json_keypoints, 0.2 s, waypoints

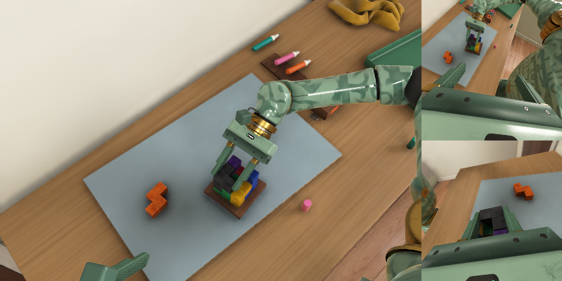R 443 -253 98, 8 86 -50, 100 -10 0, 48. L 357 20 347, -12 -73 -67, -99 7 11, 110. Base. Camera 266 57 848, 30 -42 -86, -83 -55 -2
{"right": {"points": [433.1, -356.4, 157.5, 409.5, -249.5, 97.9, 477.0, -256.0, 98.1]}, "left": {"points": [371.6, 107.7, 427.0, 292.6, 24.2, 353.4, 421.5, 15.4, 339.7]}, "base": [0.0, 0.0, 0.000]}

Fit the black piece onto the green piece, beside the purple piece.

{"right": {"points": [433.0, -356.3, 158.2, 400.7, -248.6, 98.6, 485.2, -256.6, 98.7]}, "left": {"points": [371.5, 107.8, 426.9, 292.5, 24.3, 353.3, 421.5, 15.6, 339.7]}, "base": [0.3, 0.9, 0.000]}
